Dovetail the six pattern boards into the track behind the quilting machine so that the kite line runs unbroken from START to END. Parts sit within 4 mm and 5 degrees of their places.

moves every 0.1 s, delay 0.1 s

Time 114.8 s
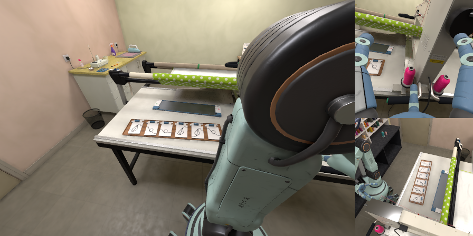C540 R611564311521507598593530478142t500418647i571541647m429541647e530511274 E447539

hold
B501500498
B503501491
B506503482
B510504472
B513505464
B516506456
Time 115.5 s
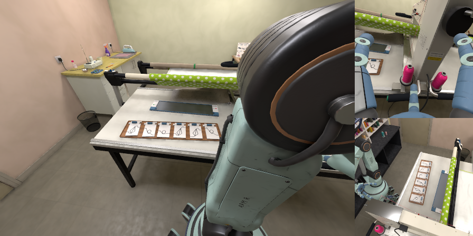C539 R611564311521507598593530478142t500418647i571541647m429541647e529511275 E447539

B519507448
B521507442
B523508436
B525509430
B527509426
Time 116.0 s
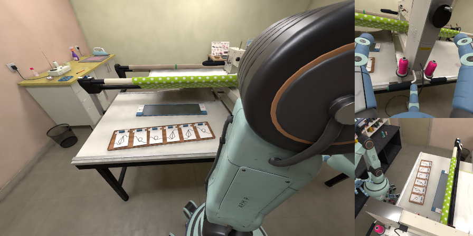C540 R611564311520507598593530478142t500418647i571541647m429541647e529511275 E447539

B528509423
B528510422
B529510421
B529509420
B529509420
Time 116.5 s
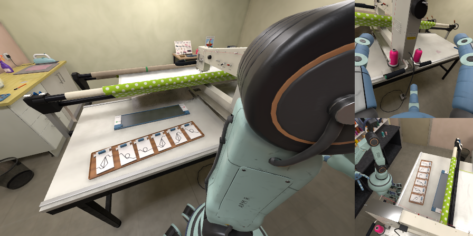C539 R611564311520507598593530478142t500418647i571541647m429541647e529511275 E447539

B528510422
B527509426
B525509429
B524508434
B521507441
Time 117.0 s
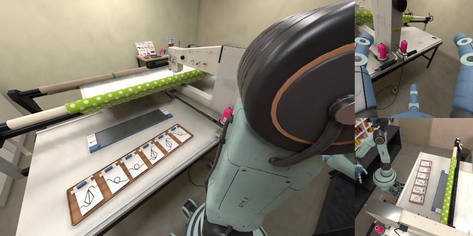C540 R611564311520507598593530478142t500418647i571541647m429541647e529511275 E447539

B519507446
B517506453
B514505462
B510504471
B507503479
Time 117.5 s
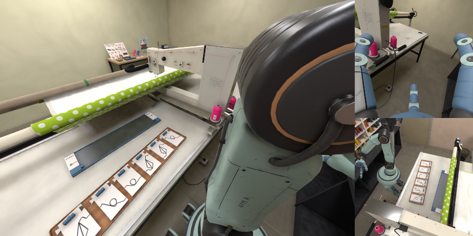C540 R611564311521507598593530478142t500418647i571541647m429541647e530511274 E447539

B504502488
hold
hold
hold
hold
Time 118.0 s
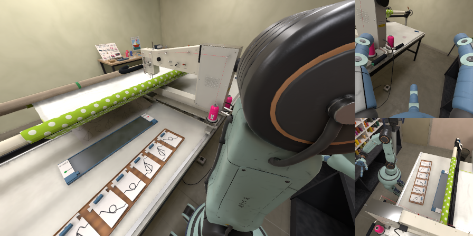C540 R611564311521507598593530478142t500418647i571541647m429541647e530511274 E447539

hold
E505501
E526503
E559507
E591510
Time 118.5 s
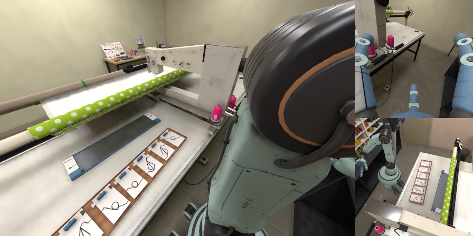C540 R618563300530507595590530469142t500418647i571541647m429541647e535511272 E452540

E612513
E614513
E597511
E564508
hold
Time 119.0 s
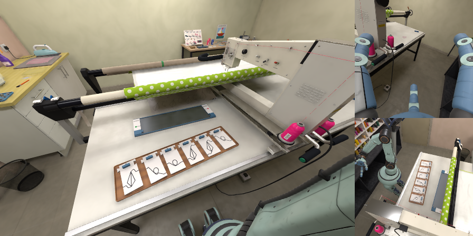C544 R640562234573507568564530429142t500418647i571541647m429541647e553509250 E482543

hold
hold
hold
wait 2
R503505511499496503500t500503500i497498500m503498500
R506510523499492506500t500512500i490494500m510494500
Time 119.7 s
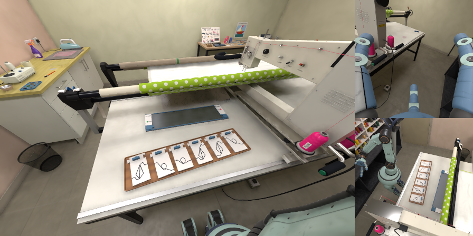C544 R640562225577507563558530425142t500418647i571541647m429541647e554509247 E486544

R507513532498488508500i490494500m510494500
R506515538497486510500t500510499i491495499m509495499
R504519545496484512500t500507499i491495499m509495499
R501522550495482513500t500506500i490495500m510495500
R497523553494480513500t500505500i495498500m505498500
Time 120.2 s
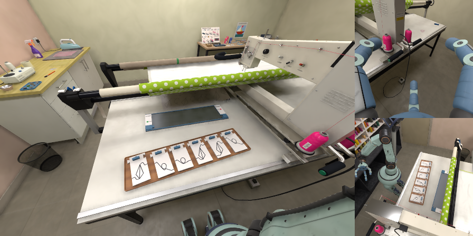C544 R642571246556524579569539439114t500434646i556532646m444532646e556509248 E486544

R493524554493479513500t500506500i496498500m504498500
R488524553492480512500t500501500i496497500m504497500
R484525553490480512500t500509501i481489499m519489499
R481525552489479511500t500502500i499499500m501499500
R478525550488479510500t500507500i494496500m506496500
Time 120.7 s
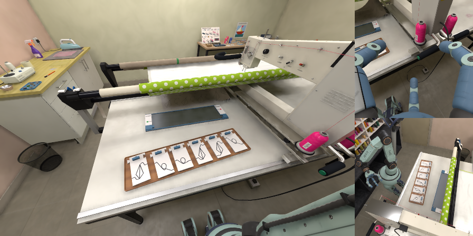C544 R635585276516546587578548461089t500442647i543525646m457525646e559510251 E486544

R474526549486479509500t500499499i509505500m491505500
R471526547485479508500t500499500
R468526546485478506500
R467527544484478504500
R466527542484478502500
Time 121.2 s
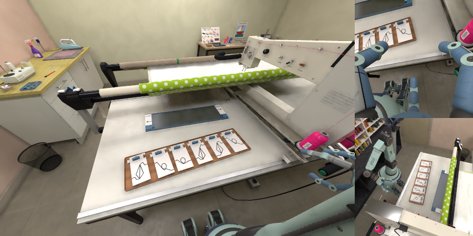C544 R619600301475567570583552480099t500442647i550529647m450529647e562511256 E486544

R463527543484478499500
R462527543484478496500
R463526543485478493500
R464525544487479490500
R464523545490480488500
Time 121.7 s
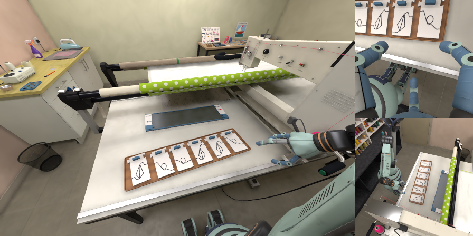C544 R598616324460586532591542501100t500442647i550529646m450529646e564513266 E486544

R465521547494481487500
R465520550497483486500
R467517551500485486500
R467515551503487487500
R467513552505488488500
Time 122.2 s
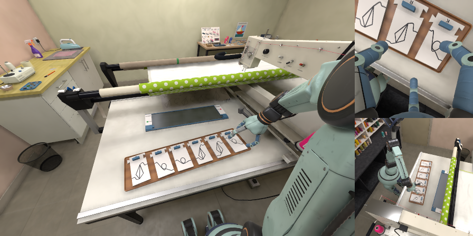C544 R579627349476596513594520529100t500442647i550529646m450529646e561519279 E486544

R467511552507489488500
R465509551509491490500
R462507549510491492500
R459505545511491493500
R455503543511492494500
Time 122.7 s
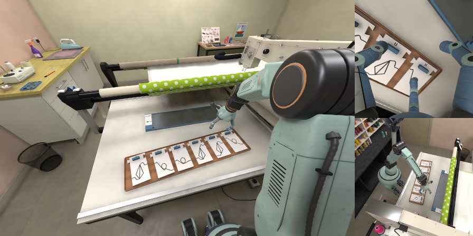C544 R560632377491597523588497547100t500442647i550529646m450529646e554525291 E486544

R452502539511492496500
R450501536511492497500
R451501531511492498500
R452502528511492499500
R456503523509493500500
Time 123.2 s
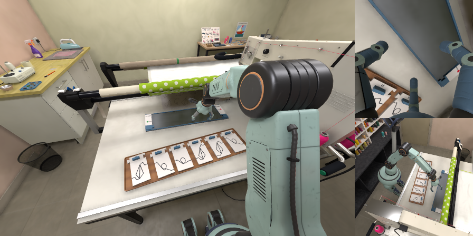C544 R533633396493591540579481558100t500442647i550529646m450529646e544531298 E486544

R462505517507495501500
R474511512505497501500
R484515509503498501500
R493511505
R498503501501499500500
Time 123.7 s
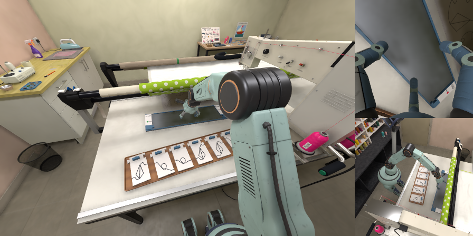C544 R518638404489587548575476561100t500442647i550529646m450529646e539537303 E486544

hold
hold
R501509500
R502516500
R502520500
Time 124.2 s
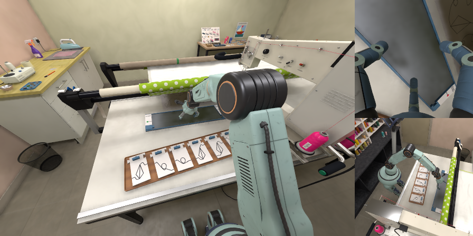C544 R518640404489587548575475562100t500442647i550529646m450529646e539538304 E486544

R501519500
R501517500
R500513500
R500507500
hold
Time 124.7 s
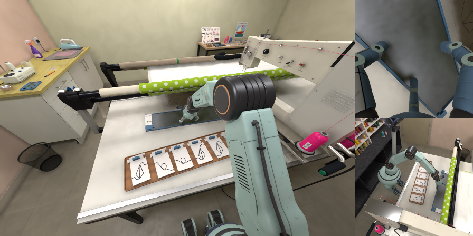C544 R518648404489587548575475562100t500442647i550529646m450529646e539541307 E486544

hold
R502504494
R503504487t500499500
R505505478498500499500
R507505472496500499500t500496500m498498500
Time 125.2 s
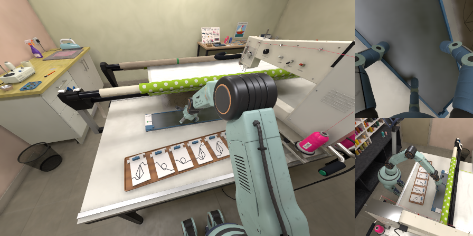C544 R519649401489587548575476561097t500445647i550529646m452530646e539538305 E486544

R508506467495500498500t500494500
R509506466495499498500t500491500m495497500
R508506471495499498500t500490499
R506506479t500489499m492497500
Rm491497500
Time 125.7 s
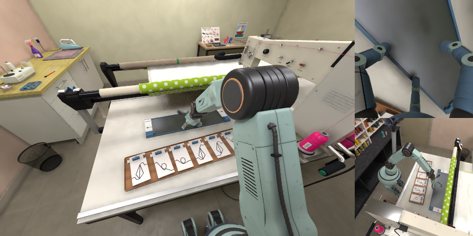C544 R523649388490590543575478562094t500447646i550529646m456531646e541533299 E486544

R502505493498499499500t500489500m489498500
Rt500488500m488498500
Rt500488500m487498500
Rm486498500
Rt500490499m485498499
